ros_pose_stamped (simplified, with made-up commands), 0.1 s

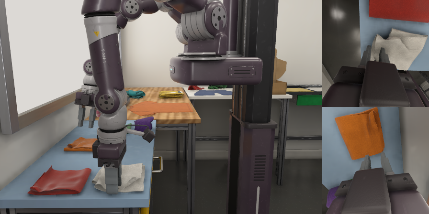R 484 -38 869, 14 17 -98, 99 -10 13, 32. L 306 363 814, 2 -7 -100, -6 -100 7, 27. Base. Camera 183 993 1136, 0 -98 -19, -100 0 -1
right_pose: {position: {x: 0.4838, y: -0.0380, z: 0.8687}, orientation: {x: -0.734, y: -0.670, z: -0.110, w: 0.014}}
right_gripper: {position: 0.0317}
left_pose: {position: {x: 0.3061, y: 0.3626, z: 0.8140}, orientation: {x: 0.999, y: -0.031, z: 0.013, w: 0.035}}
left_gripper: {position: 0.0269}
base: {forward: 0.0000, left: 0.0000, turn_left: 0.000}

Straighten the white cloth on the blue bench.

right_pose: {position: {x: 0.4840, y: -0.0383, z: 0.8688}, orientation: {x: -0.734, y: -0.670, z: -0.110, w: 0.014}}
left_pose: {position: {x: 0.3061, y: 0.3585, z: 0.8120}, orientation: {x: 0.999, y: -0.031, z: 0.013, w: 0.036}}
left_gripper: {position: 0.0240}
base: {forward: 0.0001, left: -0.0001, turn_left: 0.000}
